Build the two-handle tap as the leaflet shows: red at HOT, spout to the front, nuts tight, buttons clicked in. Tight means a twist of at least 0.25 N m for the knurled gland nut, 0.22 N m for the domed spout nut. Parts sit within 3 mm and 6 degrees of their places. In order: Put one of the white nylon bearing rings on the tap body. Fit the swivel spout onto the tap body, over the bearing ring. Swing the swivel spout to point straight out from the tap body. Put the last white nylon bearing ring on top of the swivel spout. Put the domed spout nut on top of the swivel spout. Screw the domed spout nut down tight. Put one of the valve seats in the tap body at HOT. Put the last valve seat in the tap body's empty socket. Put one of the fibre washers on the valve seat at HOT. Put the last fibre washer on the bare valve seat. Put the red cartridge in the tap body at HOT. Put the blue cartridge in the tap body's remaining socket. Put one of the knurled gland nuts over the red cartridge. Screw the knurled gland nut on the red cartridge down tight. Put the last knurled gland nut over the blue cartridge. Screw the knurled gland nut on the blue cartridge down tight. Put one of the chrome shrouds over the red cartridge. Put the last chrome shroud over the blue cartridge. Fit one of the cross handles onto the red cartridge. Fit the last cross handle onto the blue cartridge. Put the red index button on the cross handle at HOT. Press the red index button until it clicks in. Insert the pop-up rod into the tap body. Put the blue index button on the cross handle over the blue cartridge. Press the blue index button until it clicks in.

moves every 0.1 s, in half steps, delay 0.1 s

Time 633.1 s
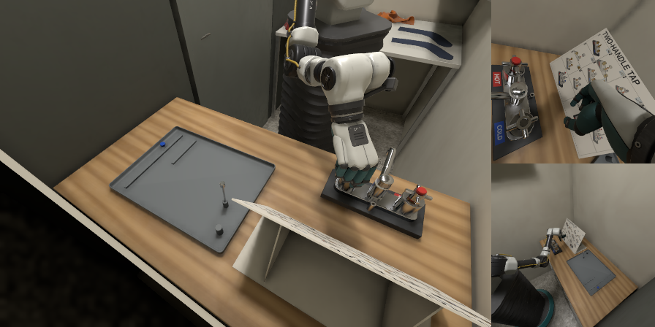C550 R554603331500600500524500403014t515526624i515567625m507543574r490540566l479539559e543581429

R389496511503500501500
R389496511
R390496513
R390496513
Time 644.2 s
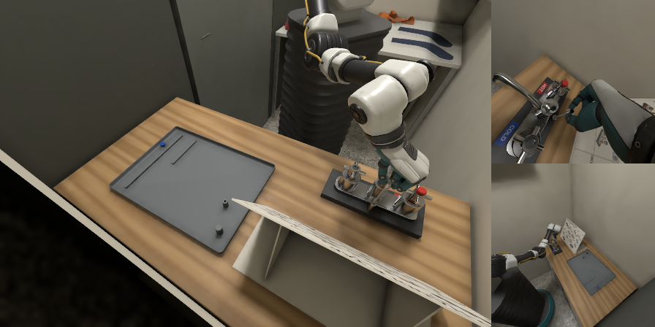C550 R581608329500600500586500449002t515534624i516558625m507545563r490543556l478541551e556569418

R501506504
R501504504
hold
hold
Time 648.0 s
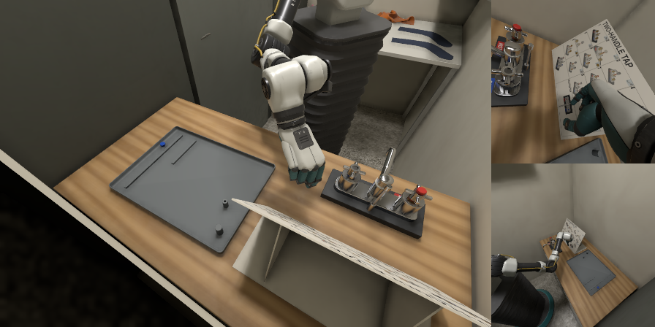C550 R531606335500600500543500410019t515523624i515571626m506543574r490540566l478539560e518576433

B497497477
B495495461
B493493447
B492491438
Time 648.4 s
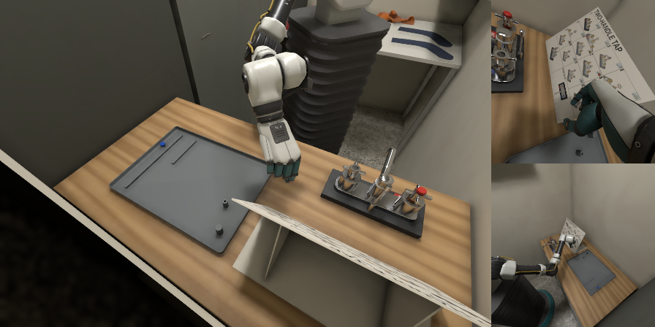C550 R512606343499600500533501406019t515523624i515571626m506543574r490540566l478539560e509576443

B491490432
B491491430
B491491433
B492492441
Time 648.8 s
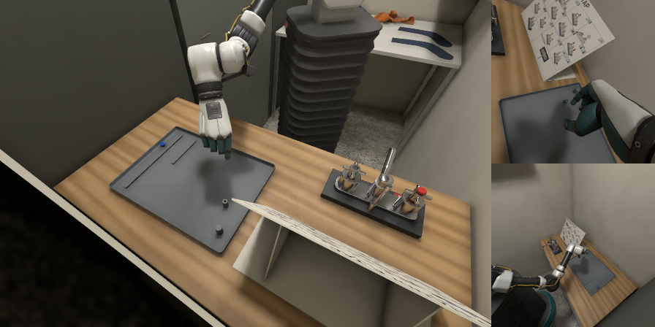C550 R475606366500600500513500401019t515523624i515571626m506543574r490540566l478539560e493576464

B494494453
B496496468
B498498483
hold
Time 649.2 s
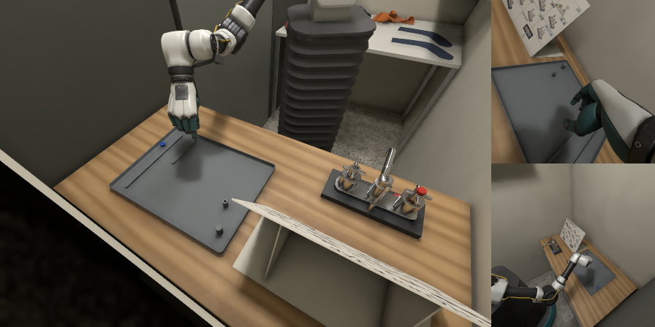C550 R459606380500600500503500400019t515523624i515571626m506543574r490540566l478539560e487576476

hold
hold
hold
hold
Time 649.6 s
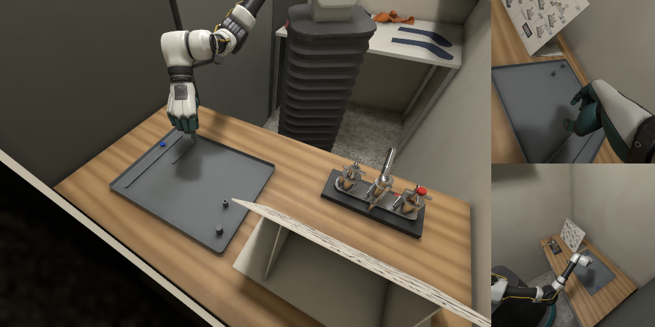C550 R460606380500600500503500400019t515523624i515571626m506543574r490540566l478539560e487576475

R484504512500506500500
R467514523500514500500
R442528535500524500500
R423536544500530500500
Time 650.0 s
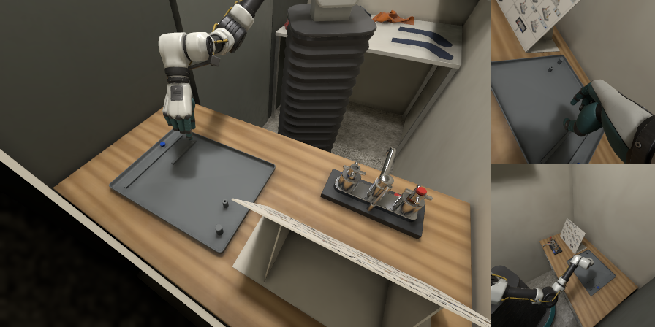C550 R455608382500600500497500400019t515523624i515571626m506543574r490540566l478539560e486576477

R410542551500536500500
R409542552499538501500
R408542553499538501500
R408542553499538501500
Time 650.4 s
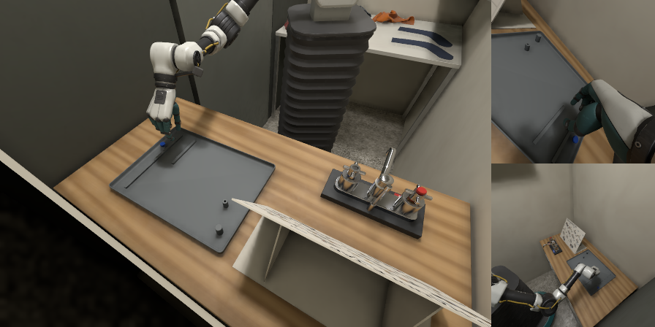C550 R434619393500600500469500405019t515523624i515571626m506543574r490540566l478539560e479574487

R410542551500536500500
R422542545501532501500
R451538529500520503500
R481530512500508503500
